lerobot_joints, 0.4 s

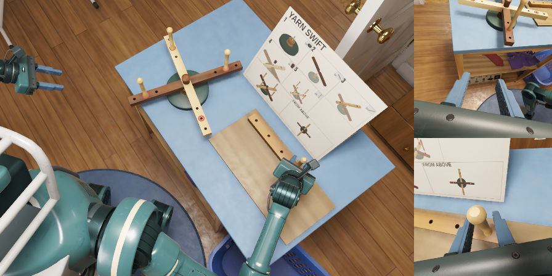R joints -31 54 41 107 -128 56 14, 408 -597 80, 69 -24 -68, -33 -94 0, 33. L joints 25 63 -17 119 -88 66 -25, 447 218 157, 37 -65 -67, -87 -49 -1, 45. Torso joints 307. Base. Camera 68 -382 1074, 32 9 -94, 27 -96 0
{"right_j1.pos": -31.4, "right_j2.pos": 53.9, "right_j3.pos": 41.4, "right_j4.pos": 107.0, "right_j5.pos": -128.2, "right_j6.pos": 55.7, "right_j7.pos": 13.6, "right_grip.pos": 30, "left_j1.pos": 24.8, "left_j2.pos": 63.4, "left_j3.pos": -17.1, "left_j4.pos": 119.3, "left_j5.pos": -87.6, "left_j6.pos": 65.6, "left_j7.pos": -25.5, "left_grip.pos": 41, "t1.pos": 306.7, "forward.pos": 0.0, "left.pos": 0.0, "turn_left.pos": 0.0}

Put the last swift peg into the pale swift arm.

{"right_j1.pos": -31.4, "right_j2.pos": 53.9, "right_j3.pos": 41.4, "right_j4.pos": 107.0, "right_j5.pos": -128.2, "right_j6.pos": 55.7, "right_j7.pos": 13.6, "right_grip.pos": 0, "left_j1.pos": 24.8, "left_j2.pos": 63.4, "left_j3.pos": -17.1, "left_j4.pos": 119.3, "left_j5.pos": -87.6, "left_j6.pos": 65.6, "left_j7.pos": -25.5, "left_grip.pos": 41, "t1.pos": 306.7, "forward.pos": 0.0, "left.pos": 0.0, "turn_left.pos": 0.0}
